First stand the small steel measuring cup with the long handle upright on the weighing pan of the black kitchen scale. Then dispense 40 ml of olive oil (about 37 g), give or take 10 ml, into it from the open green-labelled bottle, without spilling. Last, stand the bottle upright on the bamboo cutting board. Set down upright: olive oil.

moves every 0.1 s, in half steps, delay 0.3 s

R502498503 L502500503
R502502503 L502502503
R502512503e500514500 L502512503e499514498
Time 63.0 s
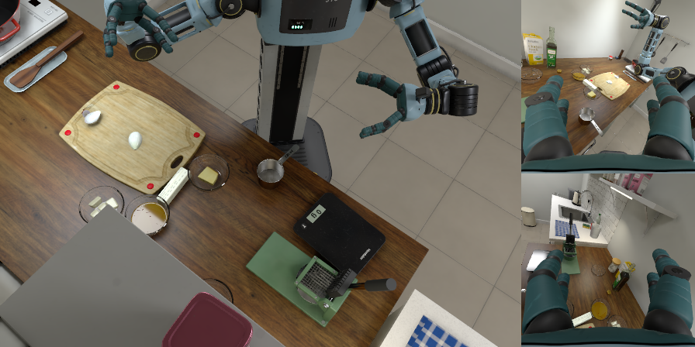C561 R443680423542520411419464454112t519434631i519566631m481566631r481434631e424743490 L566714413401513500495464593112t519566631i519434631m481434631r481566631e635753473

R502528503e500530500 L502528503e499528498
R502544503e500546500 L502544503e499544498
R501558502e503560501 L501558502e499556503
R502566503e504566499 L501566502e499560503
R502562503e503564501 L502564503e499560503
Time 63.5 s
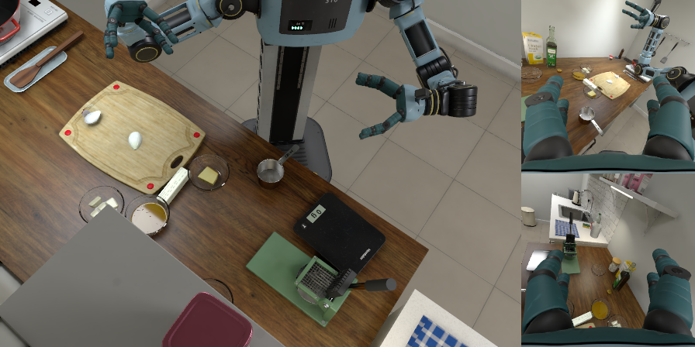C561 R443682424542520411419464454112t519434631i519566631m481566631r481434631e424745490 L566716414401513500495464593112t519566631i519434631m481434631r481566631e635755473

R502558503e502560499 L502558503e500558500
R502554503e500556500 L502556503e499556498
R502554503e500556500 L502554503e499556498
R502552503e498554501 L501554502e499554498
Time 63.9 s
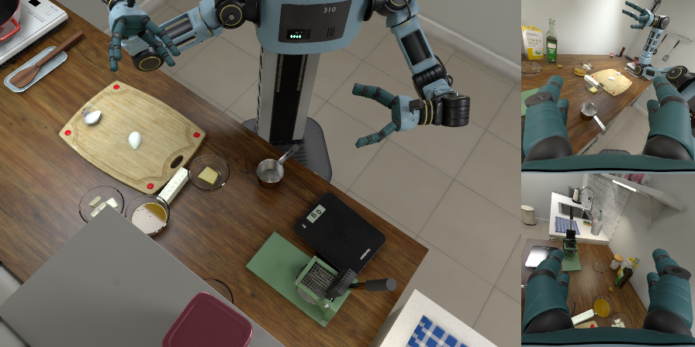C561 R443693423542520411419464454112t519434631i519566631m481566631r481434631e425757490 L566727413401513500495464593112t519566631i519434631m481434631r481566631e635766474

R502554503e500556500 L502556503e499556498
R502554503e500556500 L502556503e499556498
R504554502e500556500 L502556503e500556500
R504554502e500554500 L501554502e499554498
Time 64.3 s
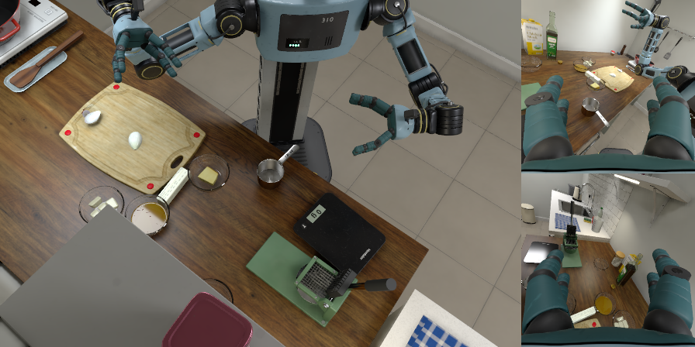C561 R443702423542520411419464454112t519434631i519566631m481566631r481434631e425766489 L566736413401513500495464593112t519566631i519434631m481434631r481566631e635775474

R502550503e498550501 L501548502e501552497
R502540503e494540502 L502538503e500546493
L502524503
hold
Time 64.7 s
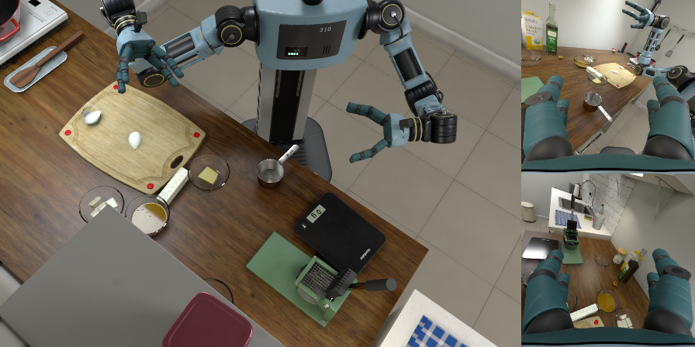C561 R443710423542520411419464454112t519434631i519566631m481566631r481434631e425773489 L566744414401513500495464593112t519566631i519434631m481434631r481566631e635782474

hold
hold
L498498504499498498500t500497500i500504500m500504500r500496500
L492496503501496494500t500495500i500505500m500505500r500495500
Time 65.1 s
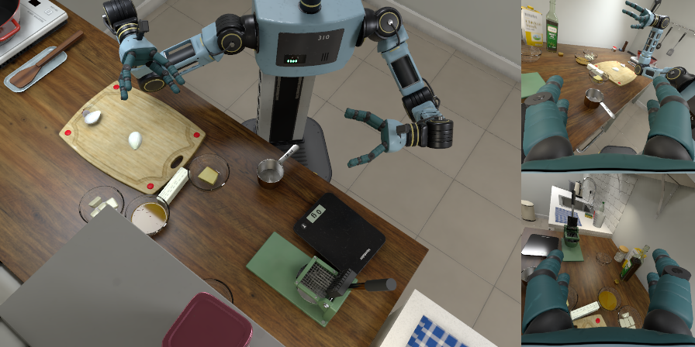C561 R443715423542520411419464454112t519434631i519566631m481566631r481434631e424778490 L566749414401513500495464593112t519566631i519434631m481434631r481566631e635788473

L482490505501492487500t500495500i500505500m500505500r500495500
L471486508502490482500t500495500i500505500m500505500r500495500
L458480509502486474500t500495500i500505500m500505500r500495500
L449476511502482467500t500496501i500506502m500506502r500494502
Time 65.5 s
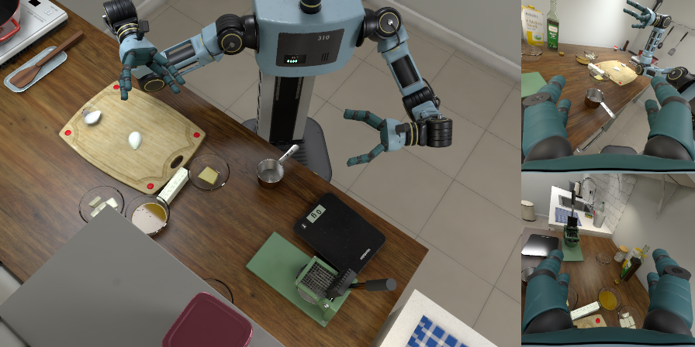C561 R443715423542520411419464454112t519434631i519566631m481566631r481434631e424778490 L565749414401516498492464593107t519562631i519438631m481438631r481562631e635787473

L440472512501478463500t500486502i500522503m500522503r500478503
L436472512502478460500t500495500i500508501m500508501r500492501
L434474514502476460500t500488501i500518501m500518501r500482501
L434482514502476460500t500507498i500490497m500490497r500510497
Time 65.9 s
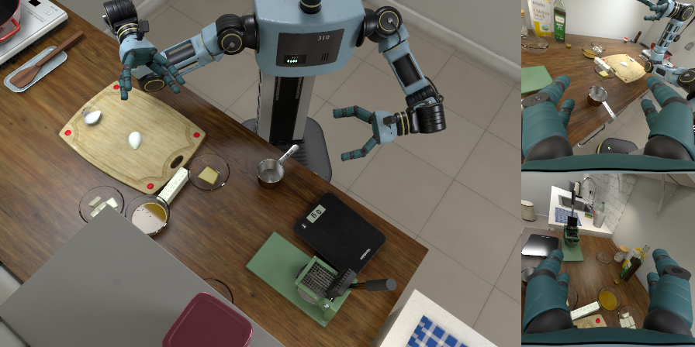C561 R443715423542520411419464454112t519434631i519566631m481566631r481434631e424778490 L557746415406532490479465591092t519555632i519447633m481447633r481553633e636780469

L435500511502476460500
L435520511502476460500
L433546512502476460500
L433568512502476460500t500501500
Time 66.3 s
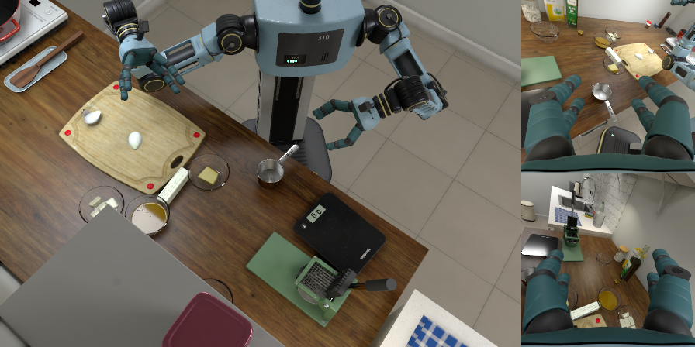C561 R443715423542520411419464454112t519434631i519566631m481566631r481434631e424778490 L548743416415550481462470587080t519550632i519454633m481454633r481546633e634771465

L433588512503476459500
L433598512503476459500i500499500m500499500r500501500
L436604512502476460500
L437600511500478461500e428492479
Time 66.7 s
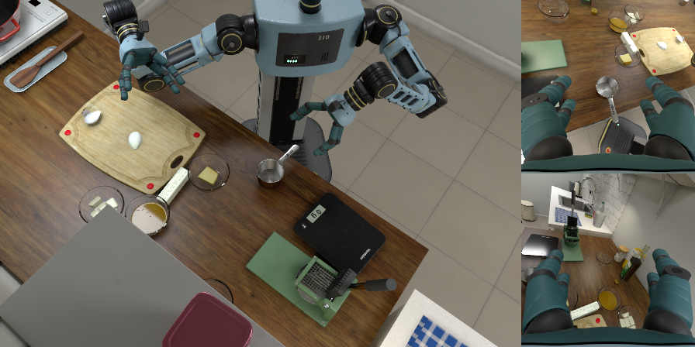C561 R443715423542520411419464454112t519434631i519566631m481566631r481434631e424778490 L537751417432567472445479581096t519556631i519444631m481444631r481556631e629763460

L445590511501480466500
L451576509501484470500
L464556508501488477500
L477540506501492484500
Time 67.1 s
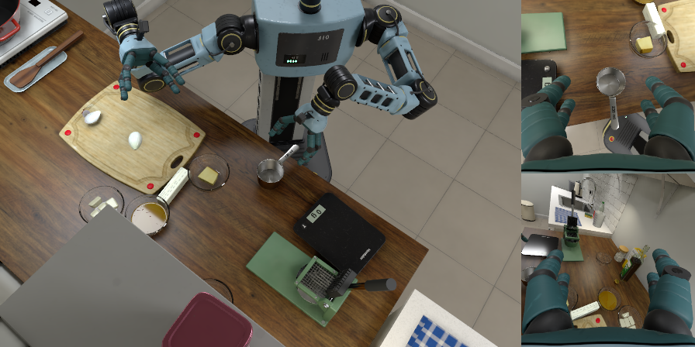C561 R443715423542520411419464454112t519434631i519566631m481566631r481434631e424778490 L527768418452581465432491573097t519556631i519443631m481443631r481556631e619760456

L489522505
hold
hold
hold
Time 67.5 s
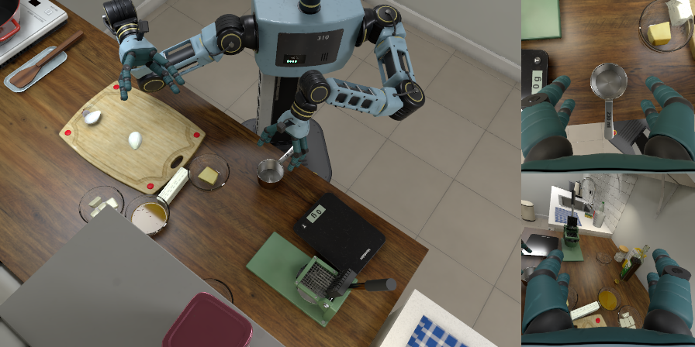C561 R443715423542520411419464454112t519434631i519566631m481566631r481434631e424778490 L521778419466587463426500568097t519556631i519443631m481443631r481557631e609759454

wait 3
L502498503
L503498505
hold
L502498503
hold
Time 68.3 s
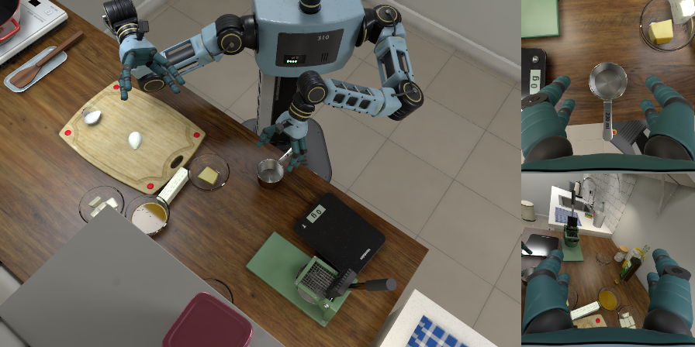C561 R443715423542520411419464454112t519434631i519566631m481566631r481434631e424778490 L521778419466587463426500568097t519556631i519443631m481443631r481557631e609759454

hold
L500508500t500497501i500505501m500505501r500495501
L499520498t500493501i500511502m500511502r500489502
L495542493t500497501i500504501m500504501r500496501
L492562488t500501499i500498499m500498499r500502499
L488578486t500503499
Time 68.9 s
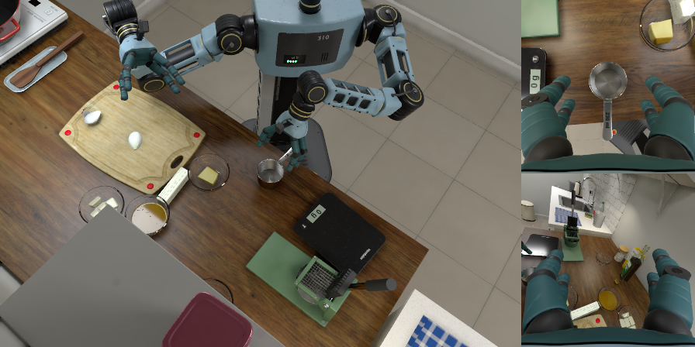C561 R443715423542520411419464454112t519434631i519566631m481566631r481434631e424778490 L521779419466587463426500568094t519555631i519445631m481445631r481555631e609760454

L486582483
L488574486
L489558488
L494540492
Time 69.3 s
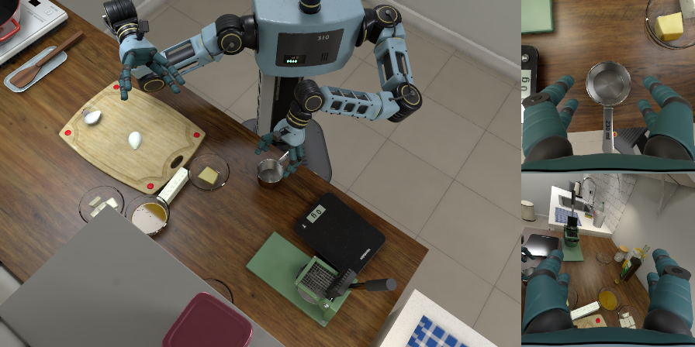C561 R443715423542520411419464454112t519434631i519566631m481566631r481434631e424778490 L520787417466587463426500568091t519554631i519447631m481447631r481553631e609763455

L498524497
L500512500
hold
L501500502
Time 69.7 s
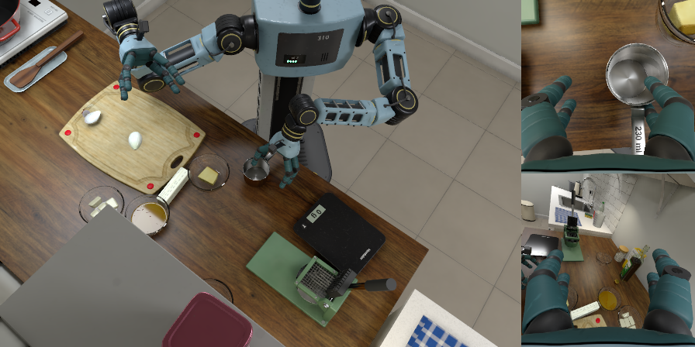C561 R443715423542520411419464454112t519434631i519566631m481566631r481434631e424778490 L517798415466587463426500568093t519555631i519445631m481445631r481555631e608768456

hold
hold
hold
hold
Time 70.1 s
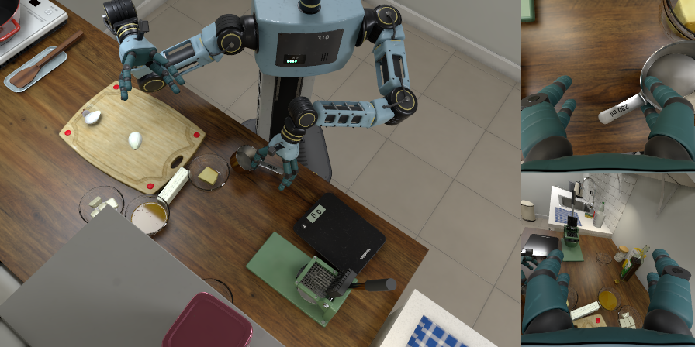C561 R443715423542520411419464454112t519434631i519566631m481566631r481434631e424778490 L517799415466587463426500568093t519555631i519445631m481445631r481555631e608768456

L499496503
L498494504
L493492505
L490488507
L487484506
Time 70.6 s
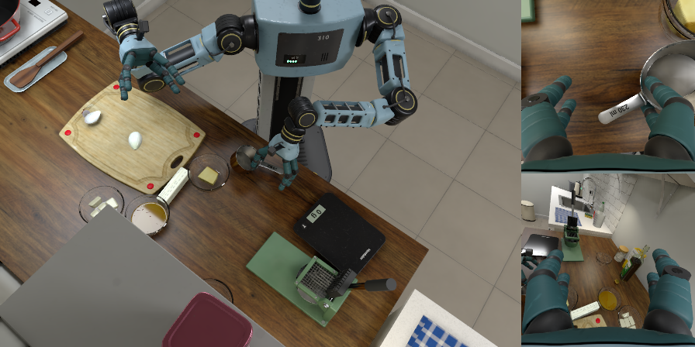C561 R443715423542520411419464454112t519434631i519566631m481566631r481434631e424778490 L517799415466587463426500568093t519555631i519445631m481445631r481555631e608768456

L486480507
L490474510
L493466512
L500456514
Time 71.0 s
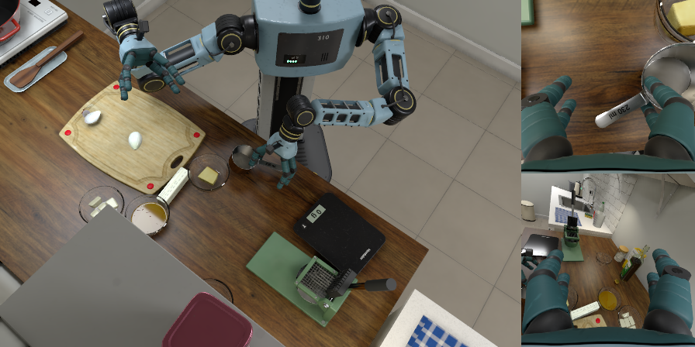C561 R443715423542520411419464454112t519434631i519566631m481566631r481434631e424778490 L516797415466587463426500568093t519555631i519445631m481445631r481555631e606767455

L503448515
L504446517500506500500
L498448518500514500500e493484497
L487458521500526500500
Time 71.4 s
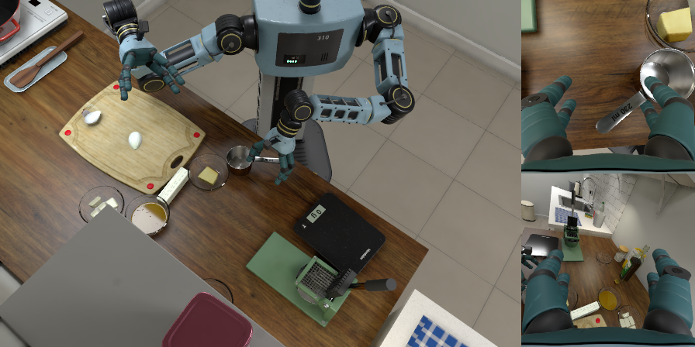C561 R443715423542520411419464454112t519434631i519566631m481566631r481434631e424778490 L514793416466587463426500568093t519555631i519445631m481445631r481555631e605765455

L479468522500534500500
L470476523498542501500
L466478525498546501500
L464480525500548500500
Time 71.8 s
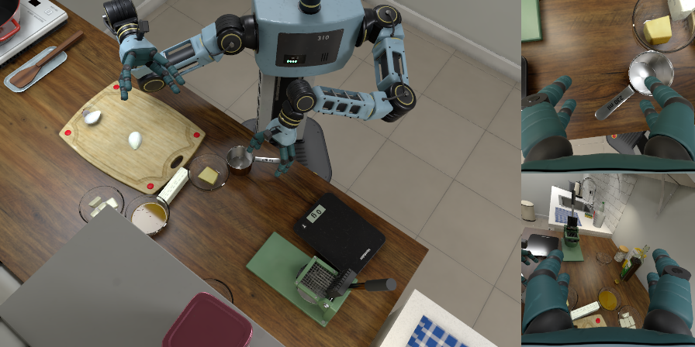C561 R443715423542520411419464454112t519434631i519566631m481566631r481434631e424778490 L513784419463587466432500574093t519555631i519445631m481445631r481555631e604761454

L464482525500548500500
L465482524500546500500
L469484521498542501500
L475486517498532501500
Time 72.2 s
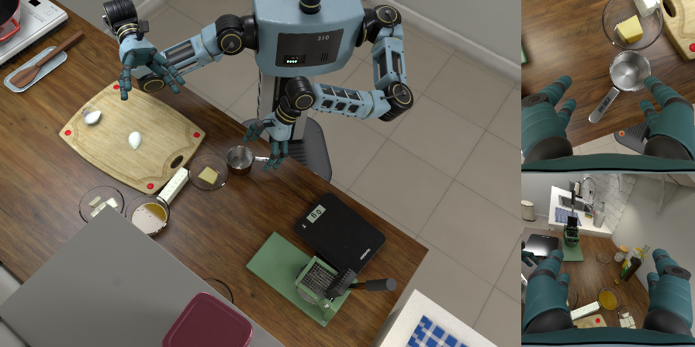C561 R443715423542520411419464454112t519434631i519566631m481566631r481434631e424778490 L508781423457587475450500586093t519555631i519445631m481445631r481555631e602760454

L483490514501524502500
hold
hold
hold
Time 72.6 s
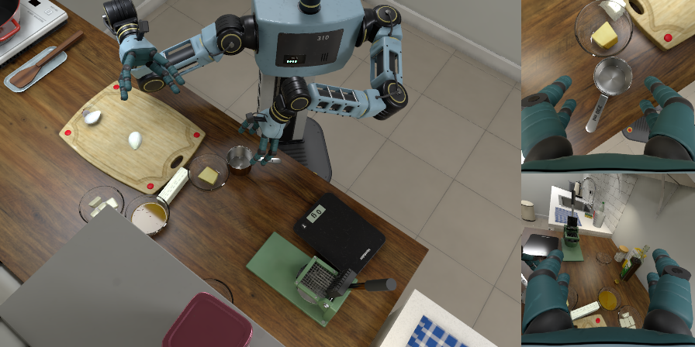C561 R443715423542520411419464454112t519434631i519566631m481566631r481434631e424778490 L502778426452587486473501596093t519555631i519445631m481445631r481555631e597759454

hold
hold
L498508501
L494520499
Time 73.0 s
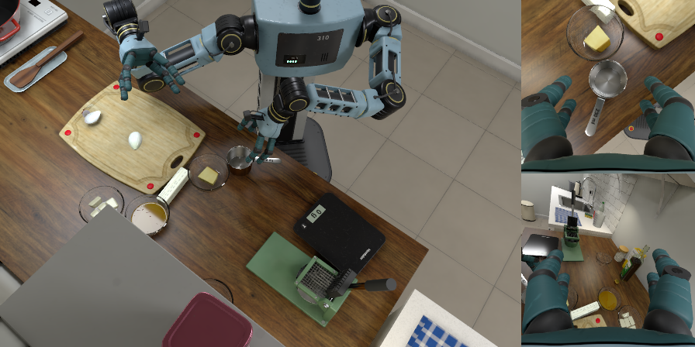C561 R443715423542520411419464454112t519434631i519566631m481566631r481434631e424778490 L501778427451587489477500597093t519555631i519445631m481445631r481555631e596759454

L487542499
L482562498
L476576497
L475582495
L478572496
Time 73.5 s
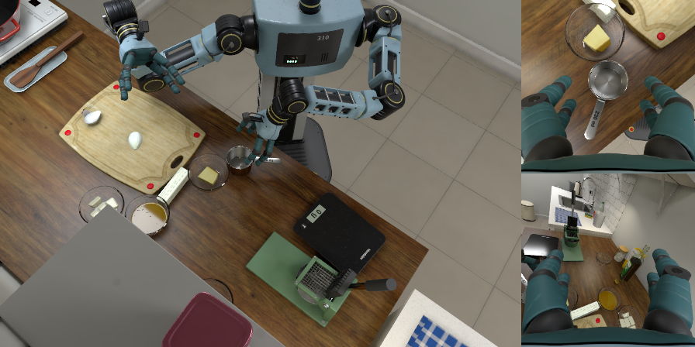C561 R443715423542520411419464454112t519434631i519566631m481566631r481434631e424778490 L500782427451587489477500597093t519555631i519445631m481445631r481555631e595761455

L483558497
L488540501
L494524502
L498512501
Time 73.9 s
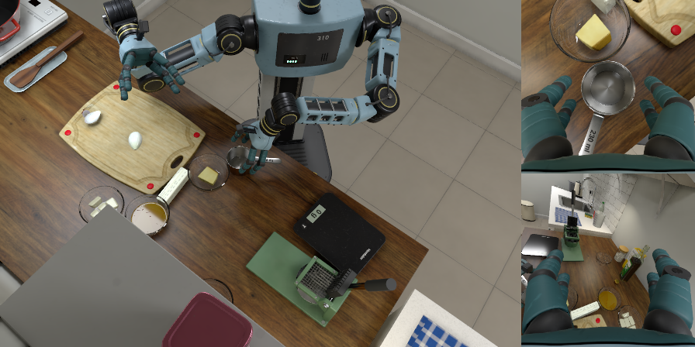C561 R443715423542520411419464454112t519434631i519566631m481566631r481434631e424778490 L496794425451587489477499597093t519555631i519445631m481445631r481555631e593766456

hold
hold
hold
Lt500494500i500507500m500507500r500493500
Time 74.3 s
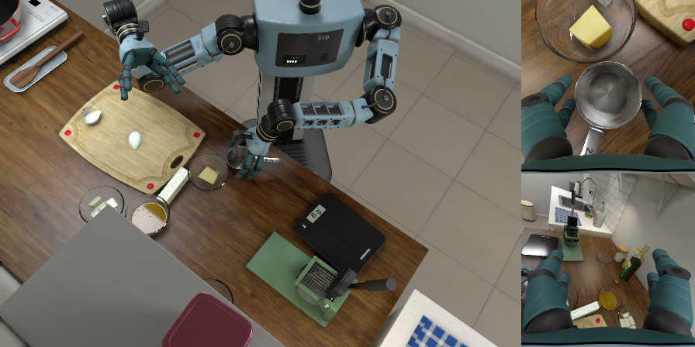C561 R443715423542520411419464454112t519434631i519566631m481566631r481434631e424778490 L494799425451587489477500597093t519555631i519445631m481445631r481555631e592767456

Lt500487500i500513500m500513500r500487500
Li500513500m500513500r500487500
Lt500488500i500513500m500513500r500487500
Lt500489500i500512500m500512500r500488500
Lt500496500i500505500m500505500r500495500
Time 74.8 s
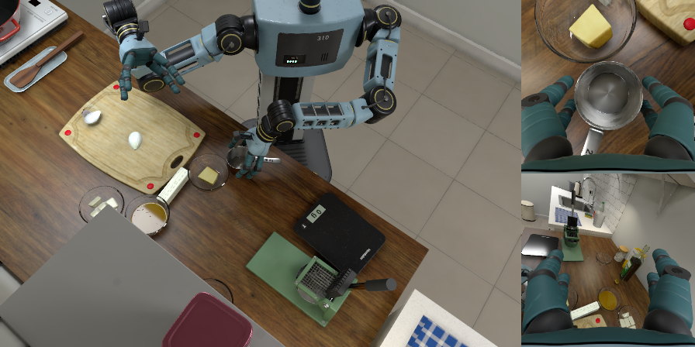C561 R443715423542520411419464454112t519434631i519566631m481566631r481434631e424778490 L494799425451586489477500597083t519549631i519450631m481450631r481550631e592767456

Lt500493500i500511500m500510500r500491500
Lt500490499i500516499m500516499r500487499
L501498502
L501490502m500515499r500487499
L501480502e493496500
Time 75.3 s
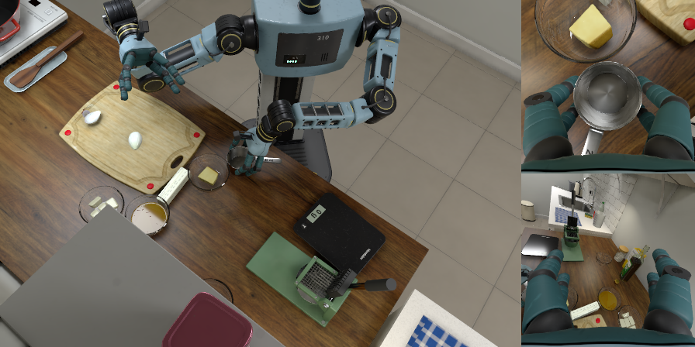C561 R443715423542520411419464454112t519434631i519566631m481566631r481434631e424778490 L494799425451587489477500597067t519541631i519458631m481459631r481540631e592767456

L504462499e494488499
L511450495497496499500e498480497
L526440485497490499500e508474494
L542440473500484500500
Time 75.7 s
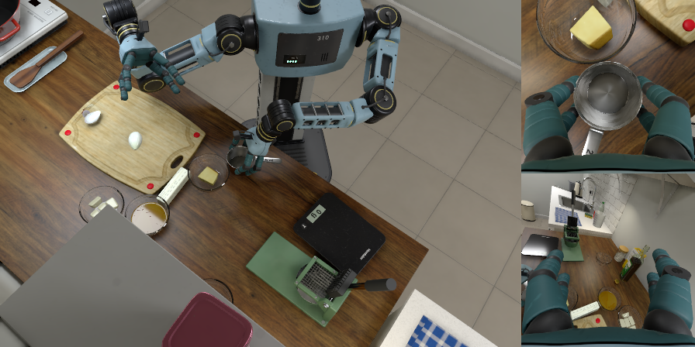C561 R443715423542520411419464454112t519434631i519566631m481566631r481434631e424778490 L494798425451587489477499597066t519541631i519459631m481459631r481539631e592767456

L563452457500476500500
L578466444500468500500
L592480432500462500500
L602490426500458500500
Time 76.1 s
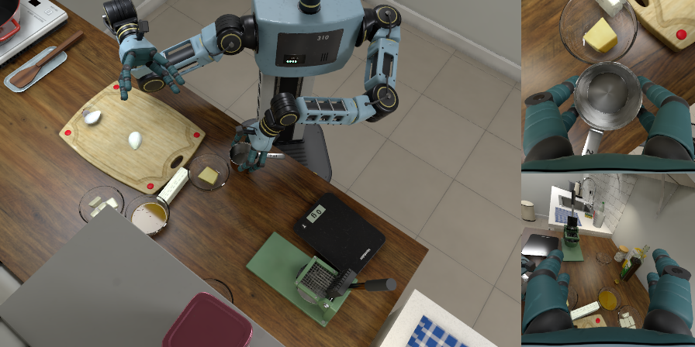C561 R443715424542520411419464454112t519434631i519566631m481566631r481434631e424778490 L498789422452587486472500596066t519541631i519459631m481459631r481539631e595763455

L605496423500458500500
L607498422500458500500
L607498422500456500500
L608498421499456498500
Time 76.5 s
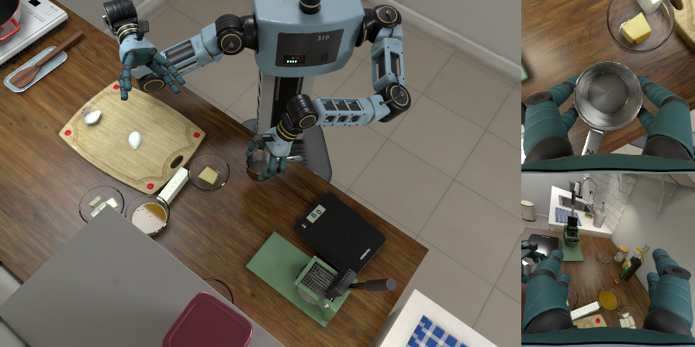C561 R443715423542520411419464454112t519434631i519566631m481566631r481434631e424778490 L511786412455586478455500589066t519541631i519459631m481459631r481539631e602762454

L608498421499456498500
L608498421499456498500
L607498422500456500500
L607498422500456500500e522496504
